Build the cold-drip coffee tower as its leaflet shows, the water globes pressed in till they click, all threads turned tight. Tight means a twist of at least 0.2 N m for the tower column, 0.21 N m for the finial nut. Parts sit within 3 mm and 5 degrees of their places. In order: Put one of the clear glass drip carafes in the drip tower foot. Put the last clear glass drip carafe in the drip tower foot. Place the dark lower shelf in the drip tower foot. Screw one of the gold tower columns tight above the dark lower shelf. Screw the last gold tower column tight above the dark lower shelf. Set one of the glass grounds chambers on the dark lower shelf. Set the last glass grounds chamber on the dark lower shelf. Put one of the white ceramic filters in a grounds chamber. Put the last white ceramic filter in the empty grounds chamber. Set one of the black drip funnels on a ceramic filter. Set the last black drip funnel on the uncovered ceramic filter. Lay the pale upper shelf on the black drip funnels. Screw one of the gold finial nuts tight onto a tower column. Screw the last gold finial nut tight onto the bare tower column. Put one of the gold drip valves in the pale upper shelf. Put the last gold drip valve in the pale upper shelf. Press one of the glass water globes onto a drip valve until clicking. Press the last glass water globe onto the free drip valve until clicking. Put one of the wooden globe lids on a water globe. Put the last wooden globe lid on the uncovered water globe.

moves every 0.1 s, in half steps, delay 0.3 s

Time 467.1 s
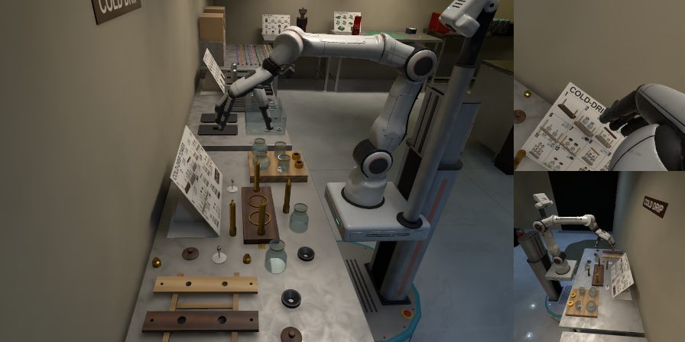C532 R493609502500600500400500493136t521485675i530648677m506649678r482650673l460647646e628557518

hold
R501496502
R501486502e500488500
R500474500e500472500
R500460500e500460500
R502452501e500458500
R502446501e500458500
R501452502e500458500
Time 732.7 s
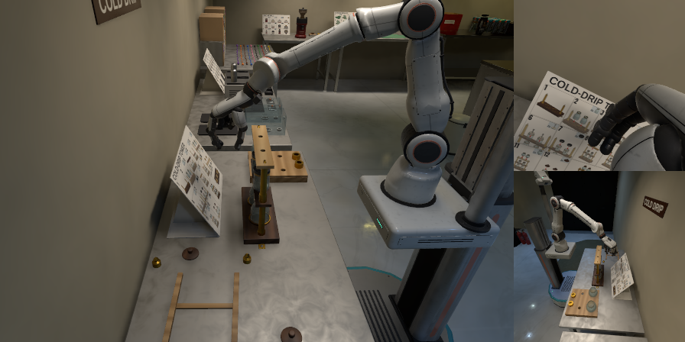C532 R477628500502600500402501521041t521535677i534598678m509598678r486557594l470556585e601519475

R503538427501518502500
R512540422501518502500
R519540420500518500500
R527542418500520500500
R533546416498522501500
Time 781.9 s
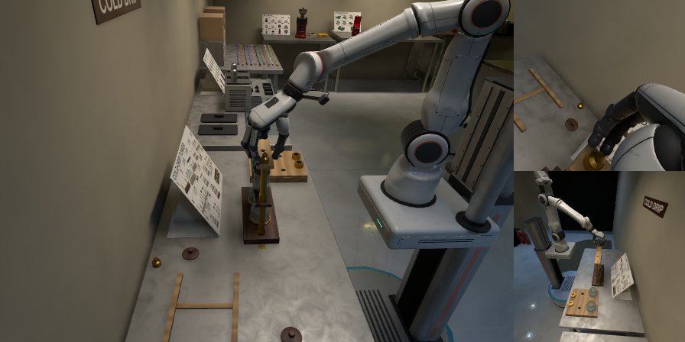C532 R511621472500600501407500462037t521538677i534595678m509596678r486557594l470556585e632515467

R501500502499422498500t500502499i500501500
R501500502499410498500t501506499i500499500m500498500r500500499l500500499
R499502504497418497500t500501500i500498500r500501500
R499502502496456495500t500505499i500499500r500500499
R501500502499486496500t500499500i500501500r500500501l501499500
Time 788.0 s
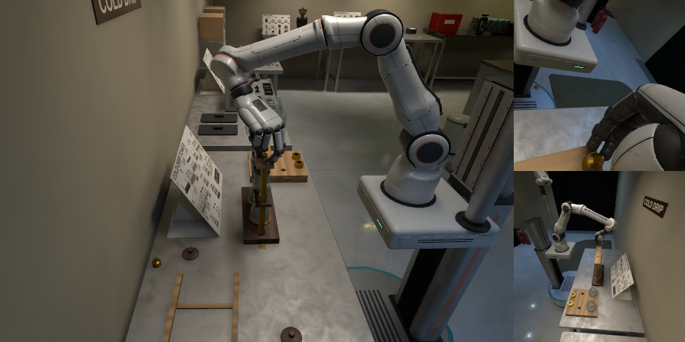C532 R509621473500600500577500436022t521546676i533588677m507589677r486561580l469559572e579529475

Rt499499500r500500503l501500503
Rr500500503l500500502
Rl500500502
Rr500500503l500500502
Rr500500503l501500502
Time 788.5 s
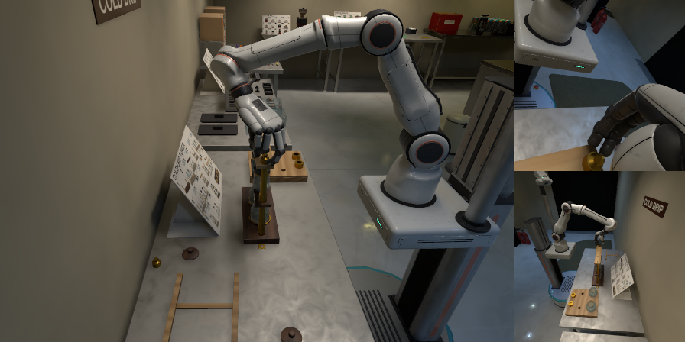C532 R509621473500600500577500437036t521537676i533595678m508594678r486557587l470556579e579529476

R502498499500488500500m500501500r500500503l501500502
R502498499500450500500r500500503l501500503
R501500498502414499500
R501500496502400499500
R501500496502398499500
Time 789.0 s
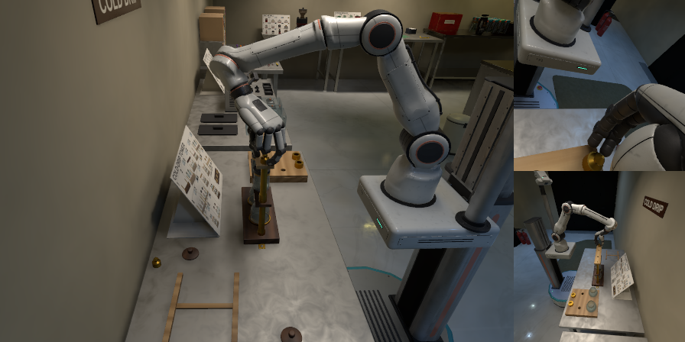C532 R509621473499600499582500443036t521538676i533595678m508595678r486557592l470556583e579530475

R501498498504398499500
R503498497504398499500
R503498497504400499500
R504498499504398499500
R503498497504398499500
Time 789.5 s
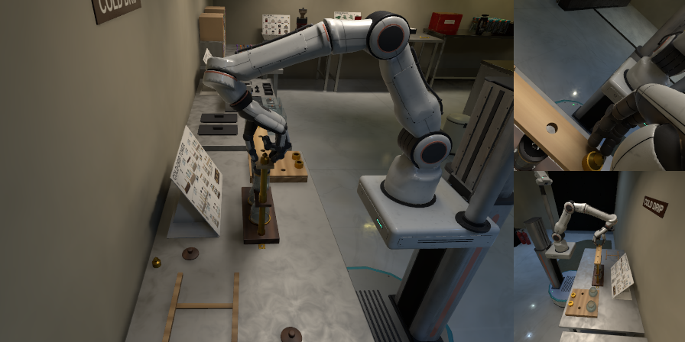C532 R509621472499600499595501532036t521538676i533595678m508595678r486557594l470556584e578529466

R503498497502398499500
R504498499502398501500
R506498500501398502500
R506496500501400502500
R504496501501400502500
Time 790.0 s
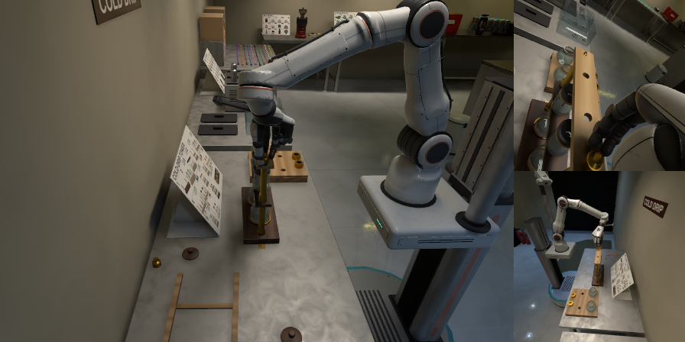C532 R509621472501600499528500596036t521538676i533595678m508595678r486557594l470556584e595521461

R506498500501398502500
R506498500499404504500
R506496500499422504500
R504496501499436502500
R502498501499442502500
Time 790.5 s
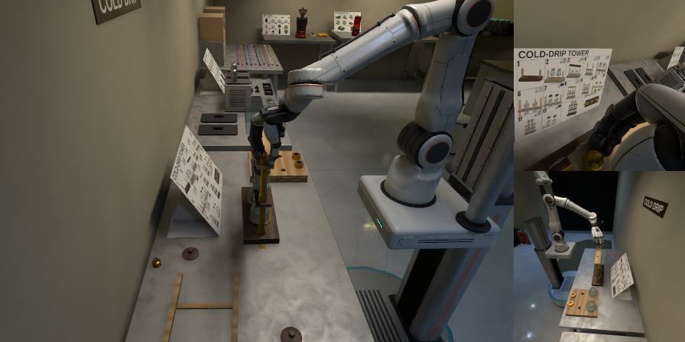C532 R510622472502600500438501579036t521538676i533595678m508595678r486557594l470556584e623515467

R501498502499450502500
R502498501499460502500
R502498501499466502500
R501498504499468502500
R501498502499468502500
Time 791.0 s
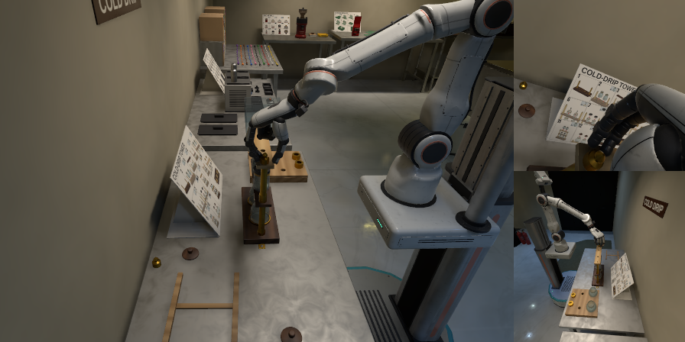C532 R511621471502600501406501533036t521538676i533595678m508595678r486557594l470556584e637515469

R501498502498468501500
R501498502498468501500
R501500502498468501500
R501500502498466501500
R501498502498466501500
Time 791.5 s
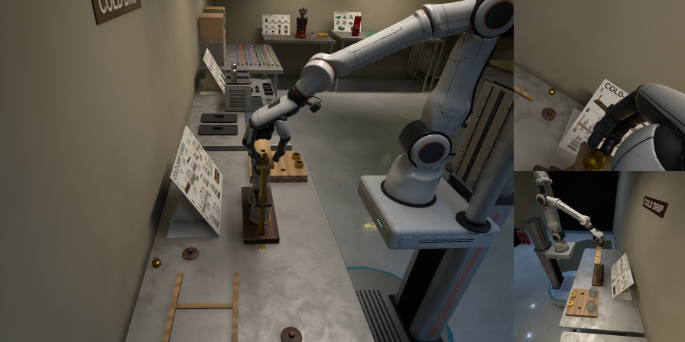C532 R511621472501600501400501502036t521538676i533595678m508595678r486557594l470556584e638516467

R501498502498466501500
R501500502498466501500
R501500502498460499500
R501500502498450499500
R499500502498444499500
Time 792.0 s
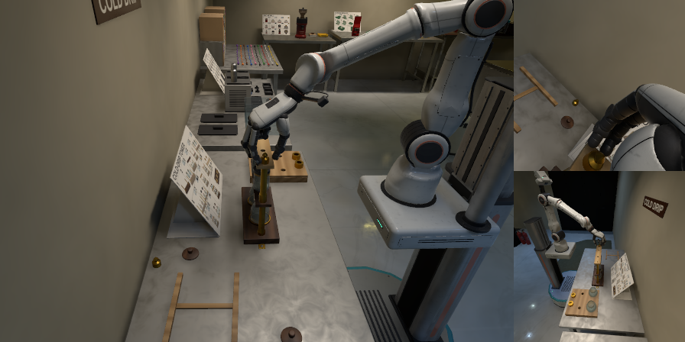C532 R511621472500600501405500470036t521538676i533595678m508595678r486557594l470556584e634515467

R499500504498440499500
R499500504499428498500
R501500502499416498500
R501502502499408498500
R499502502499404496500t500501500i500499500m500498500
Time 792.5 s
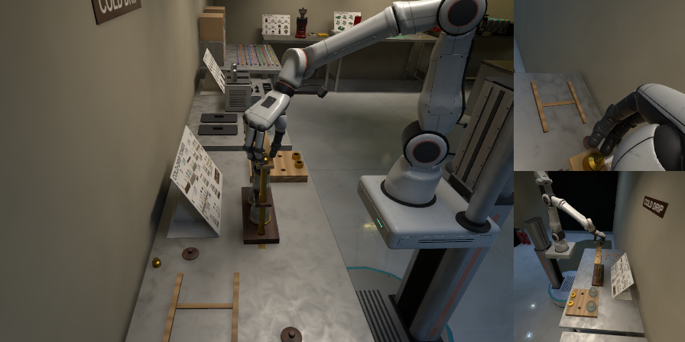C532 R511621472499600501431500427036t521538676i533595678m508595678r486557594l470556584e622515470

R499502502500400494500t500503500
R499502502500402494500t500501500
R498502501500438494500t500504500i500496500m500495500
R500500500501478496500
Rt500503500i500496500m500495500
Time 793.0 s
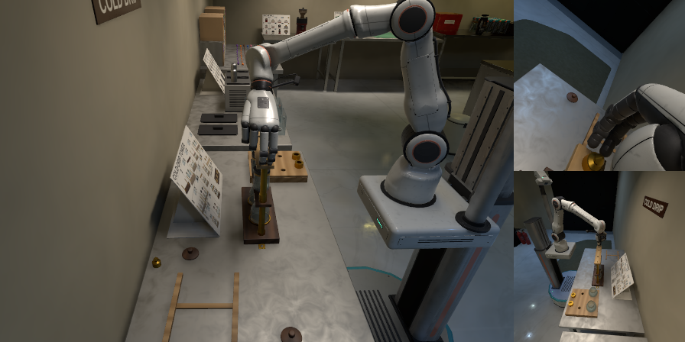C532 R510621473498600500514501401033t521539676i533594678m508594678r486557594l470556584e598520477

Rt500503500i500496500m501497500
Rt500503500i500496500m501500499
Rt500503500
Rt500505498i500498499m500495498r500500499l500500499
Rt501513496i499495498m499491497r500500496l500500497
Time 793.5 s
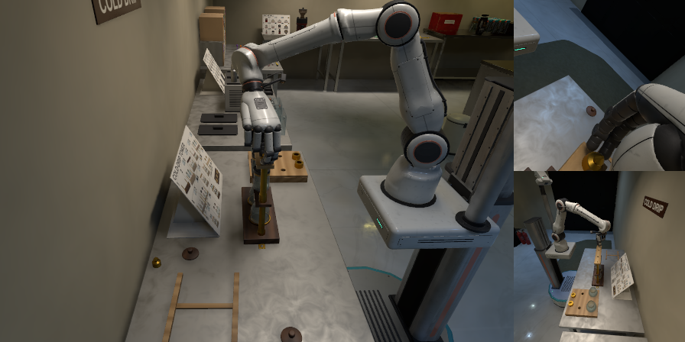C532 R510621473499600500532500405024t521543676i533589678m509589678r486557594l470556584e589524478

Rt501514496i499494498m499490497l501500496
R502498501500504500500t501516495i499493498m499489496r500500496l501501496
R504498501500536500500t502524491i498489496m499486494r500500496l501501496
R504498501500574500500t503525491i498489496m499485494r500500496
R506498500499594502500t502522493i498490497r500501496l500501497
R506498498499596502500t503525491i498488496m500484494r500501496l500501497
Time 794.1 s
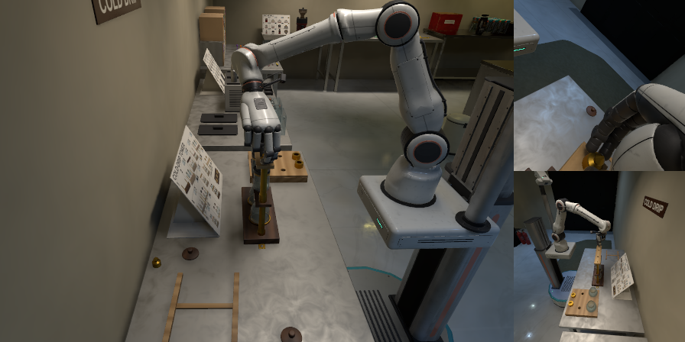C532 R510621473500600500531500405017t522548675i533585677m509588677r486557590l470556581e589524478

R506498498499594502500t503529489i498486495m500483493r500501496l500501497
R504498499501594504500r499501496l500501497
R506498498501584504500m499482492l500501497
R506498498501572504500t504529489r499502498l500501498
R504498499501568504500
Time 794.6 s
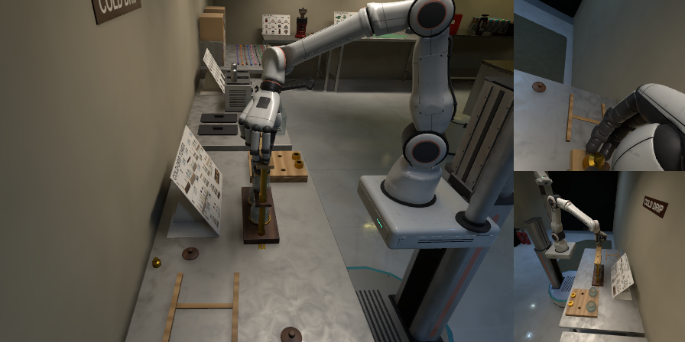C532 R510621472502600500454501411016t521549675i533584677m509587678r486558583l470558575e610517474

R504498501501556504500
R504498501501544504500t508528489r500502499
R502498501502540501500
R502498501502540501500
R502498501501538502500
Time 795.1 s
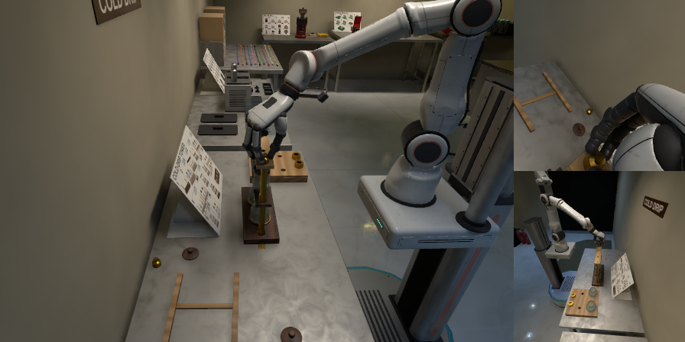C532 R511621472501600500409501459014t518550675i534584677m508587678r486560580l469559573e629515468

R502498501501536502500
R502498501502536499500t511527490m500480491
R502500501502536499500
R502500501501534502500
R502500501501534502500
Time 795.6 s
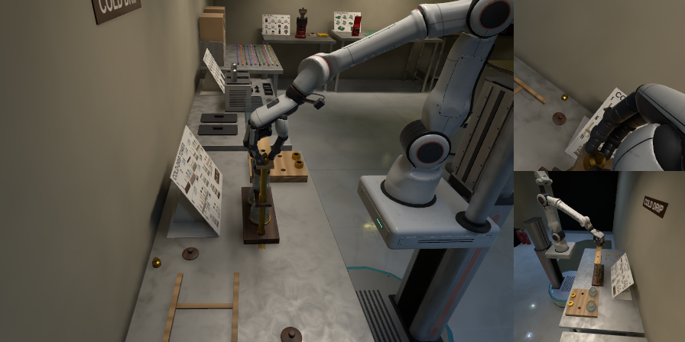C532 R511621472500600500400500493014t517551674i534583677m508588678r486561580l469559572e637515467

R503500503502536499500t514526490m498478490
R503502503501542498500
R503504503500546500500
R504510501501548498500t504526490i498490497m499482493
R504510501501546498500
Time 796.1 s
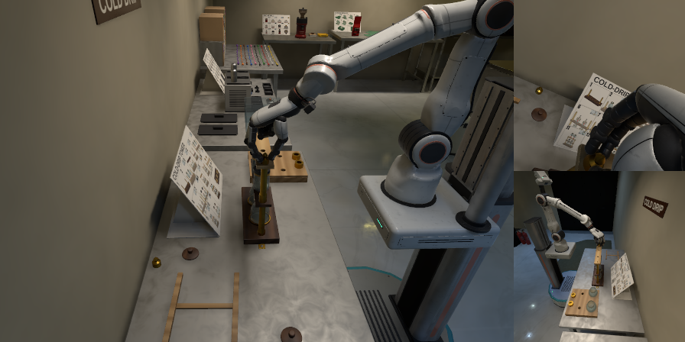C532 R510621471500600500403500524011t516552674i534582676m510589679r486561580l469559572e639516468

R502510501501532498500
Rt507527490i497490497m500480492
hold
hold
R505512503498532494500
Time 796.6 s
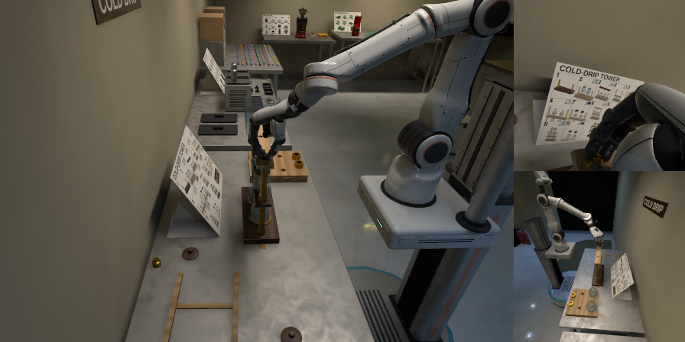C532 R510620471497600500419498558006t517554674i534578675m508586678r486561580l469559572e635515469

R504512501498564494500t509527489
R502512501498576494500
R505512503498572494500t512527489i498492496m497479490
R507512502498546492500
R509510504498518492500t516527489m498478490
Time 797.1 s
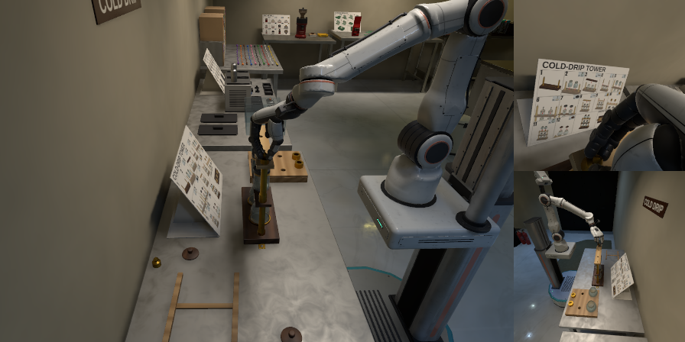C532 R510620471498600500434498575006t515554674i533577676m510587679r486561580l469559572e630515469

R509510504
hold
Rt513521493i498495498m499484493
Rt504507498i499498499m499494498
Rt500499500i500501500m499500500
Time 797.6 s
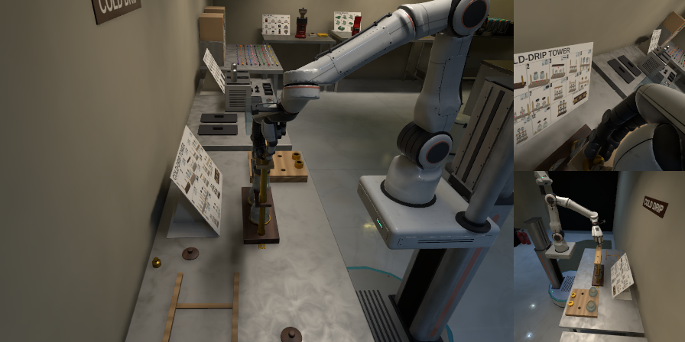C532 R509620471498600501461499592005t513555673i534576675m509587678r486561580l469559572e620515466

R509510504499504496500t500498500m500501500
Rt500498500i500502500m500502500
Rt500498500i500503500m500502500
Rt502493501i500508501m500505500r500499502l500499502
Rt506487502i500515502m500507499r500500505l501497504
Rt509485503i500518504m500507500r500497508l501497508
Rt507492502i500519504m500502500r500499504l501499505
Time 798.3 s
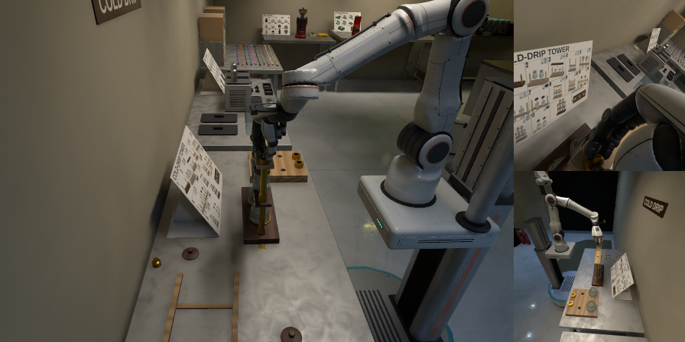C532 R509620471499600500462499593010t512552673i535578675m509590678r486561580l469559572e619515466

R502498501t503496501i499509501r500496506l500500503
R500486500t501497500i499503500m500501500r500497505l500500502
R500474500l500500502
R501468502i500499500r500500503l501500502
R501466502r500501502l501500502
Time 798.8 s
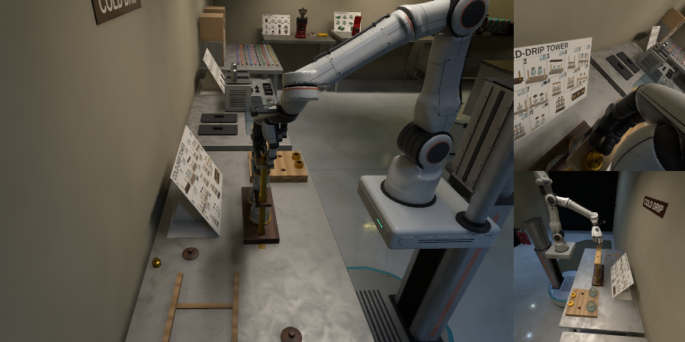C532 R510621472500600500463500593038t521538676i534599678m509596678r486558587l469556579e619515466

R493470498r500501502l501500502
R481478491l501499503
R462500483i500499500
R446522476498500501500
R431542469499500502500
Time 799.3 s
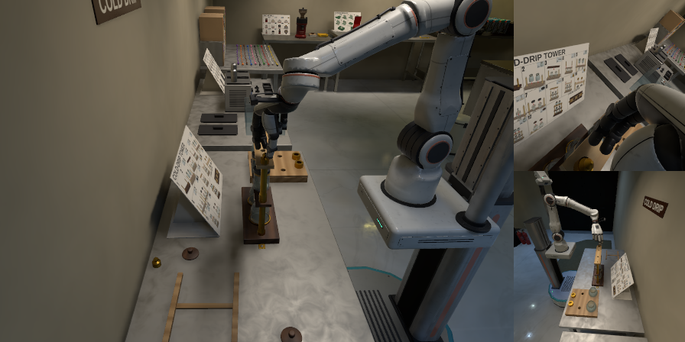C532 R509613471500600500463500593041t521535676i534599678m509598678r486557593l470556583e621515467

R422550466498502507500
R420554464498502509500
R424554467496500509500
R424556465496500509500
R424558467496502509500
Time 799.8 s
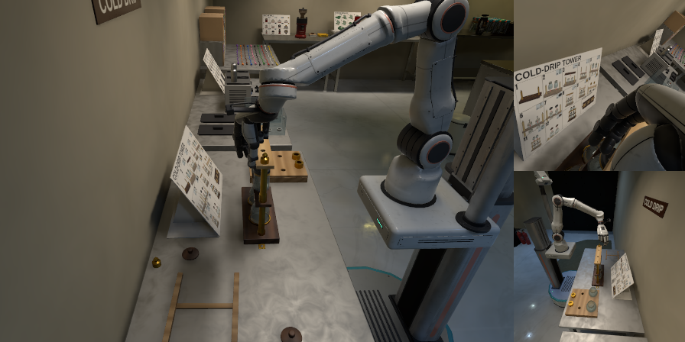C532 R494620464499600499464500593041t521535676i534598678m509598678r486557594l470555585e604518462

R424560467496502509500
R424558467497500511500
R424558467497500511500
R427560468495500512500
R427562470495502512500
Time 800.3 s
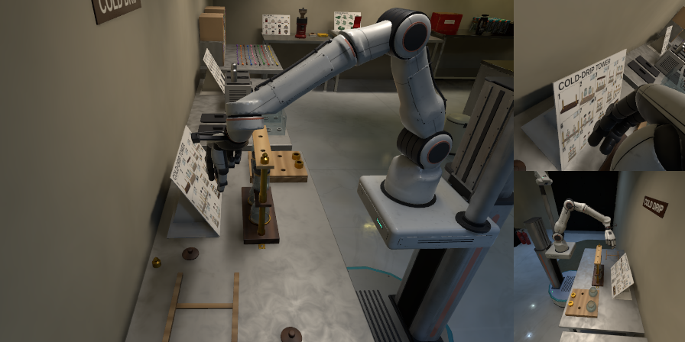C532 R472636454493600497465500594041t521535676i534598678m509598678r486557594l470555585e583528455

R427564470497502511500
R428566472496500509500
R429568474496500509500
R432570477497502511500
R436572478497502511500
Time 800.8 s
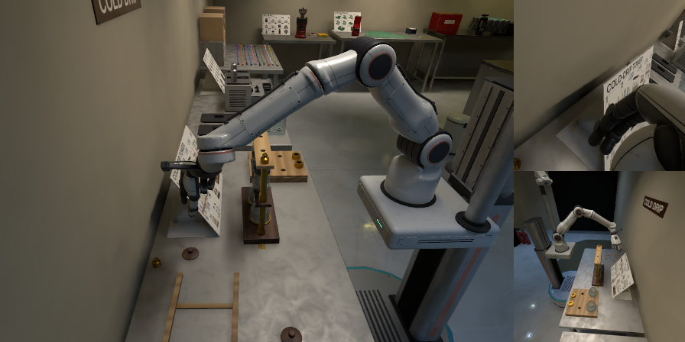C532 R452653445486599495467500594041t521535676i534598678m509598678r486557594l470555585e565544448

R441572483497500511500
R445572490496500509500
R455572496498500507500
R463570502498500507500
R474560503
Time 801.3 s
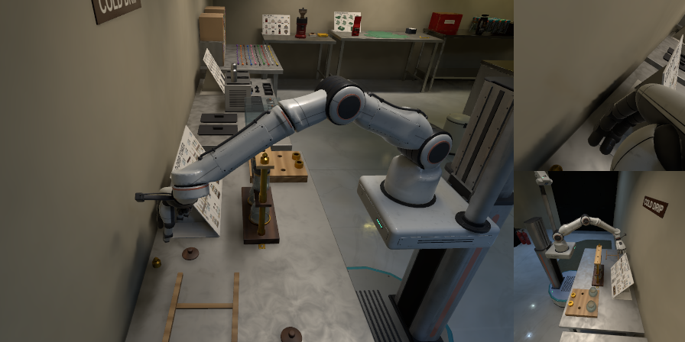C532 R433672438480598493468500595041t521535676i534598678m509598678r486557594l470555585e551566443

R483546507
R493524504
hold
hold
hold
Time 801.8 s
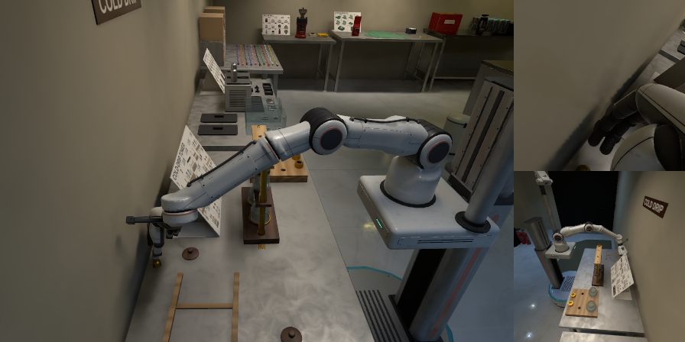C532 R424690438477597492468500595041t521535676i534598678m509598678r486557594l470555585e544585442

hold
hold
R501496502
hold
R501498504
hold
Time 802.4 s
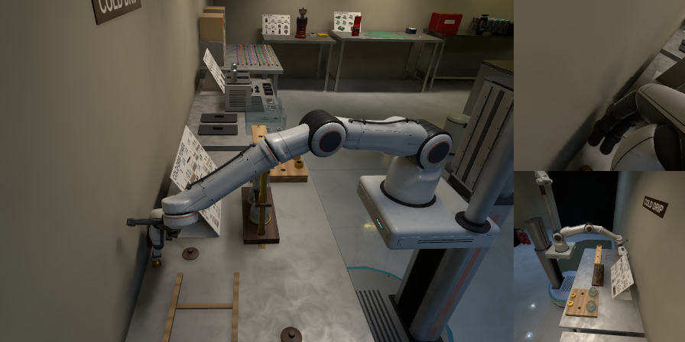C532 R424691438476597492468500595041t521535676i534598678m509598678r486557594l470555585e544586442

hold
hold
R502510501
R501524502
R501536502
R502542501
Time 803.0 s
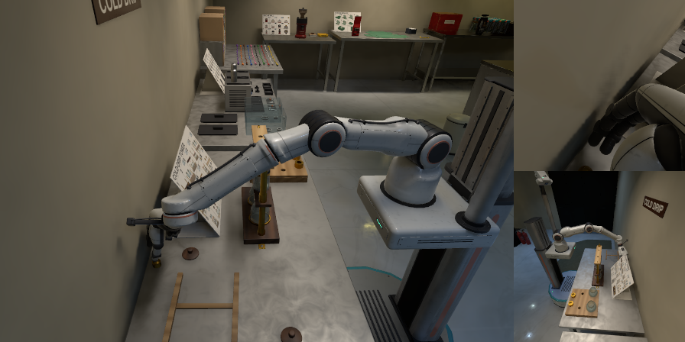C532 R423691438476597492468500595041t521535676i534598678m509598678r486557594l470555585e544586442

R502536501
R502528499
R502516501
R502508501
hold
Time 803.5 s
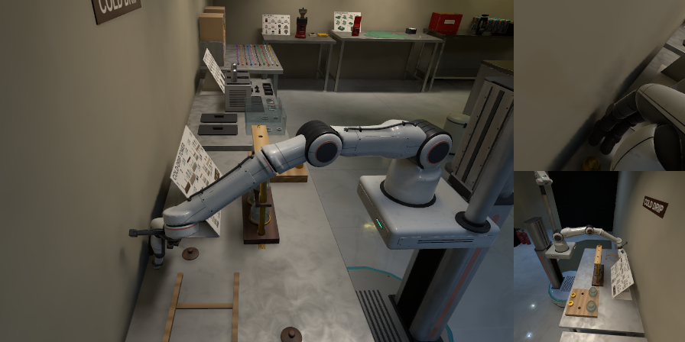C532 R423701438476597492468500595041t521535676i534598678m509598678r486557594l470555585e543593442

R502500501
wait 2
Rt500502500i500497500m500497500
Rt500504500i500495500m500494500
Ri500495500
Rt500503501i500495500m500494500
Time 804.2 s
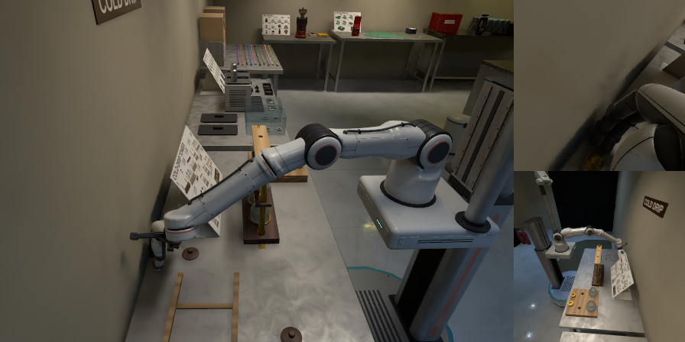C532 R423703438476597492468500595041t521535676i534598678m509598678r486557594l470555585e543595442

Rt500503501i500495500m500494500
Rt500504500i500495500m500494500
Rt500506500i500495500m500494500
Rt500506500i500495500m500494500
Rt500505500i500495500m500494500
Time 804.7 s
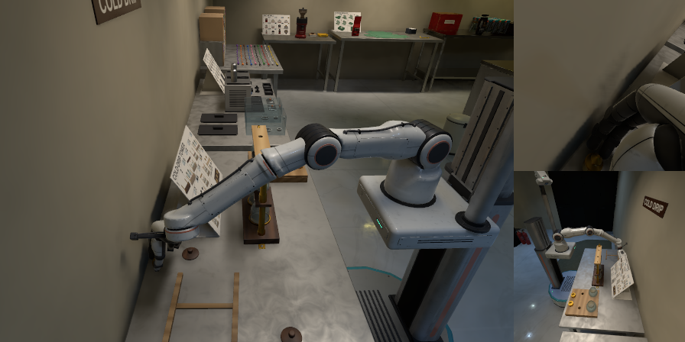C532 R423703438476597492468500595027t521540677i534590678m509588678r486557594l470555585e543595442

Rt500500499i500494500m500500499
Rt500505499i500499500m499497499
Rt500510498i499498499m499496498r500501498l500501498
Rt501514497i499497498m499494498r500500496l501500496
Rt501512497r500500496l501501496
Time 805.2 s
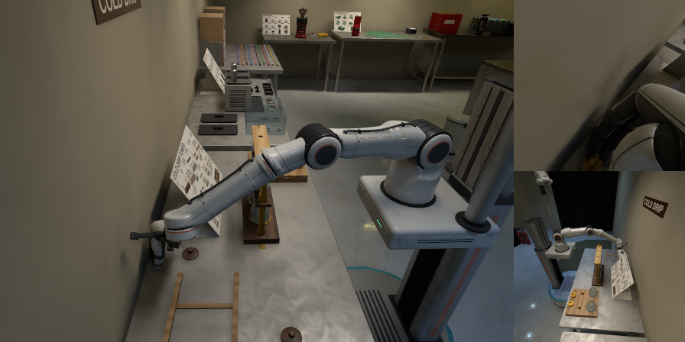C532 R423703438476597492468500595020t521543677i534583679m509585678r486557594l470555585e543595442

Rt500510498r500500496l501501496
Rr500500496l501501496
Rr500500496
Rt500510497r500501496l500501497
Rt500511497i499496499r500501496l500501497
